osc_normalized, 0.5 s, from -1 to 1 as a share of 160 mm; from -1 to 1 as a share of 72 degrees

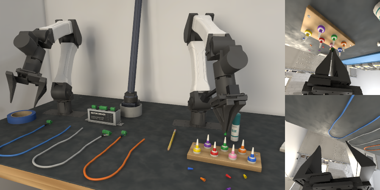R 313 -300 924, 60 3 -80, -43 85 -29, 75. L 294 385 882, 43 17 -88, -36 93 0, 5. Camera 1025 323 1169, -94 -25 -25, -25 97 0

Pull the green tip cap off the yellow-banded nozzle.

[0.000, 0.000, 0.000, 0.000, 0.000, 0.000, -1.00, -0.001, 0.010, -0.003, -0.007, 0.013, -0.002, 1.00]
